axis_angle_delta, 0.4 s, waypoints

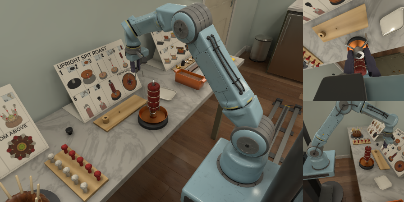R 632 -56 228, 1 0 -100, -13 -99 -1, 23. Base. Camera 5 611 722, 49 -63 -60, -78 -62 1

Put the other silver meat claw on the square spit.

position: -6.9 1.5 8.4; rotation: 0.00 0.04 -1.00 17.8; gripper: 0.0
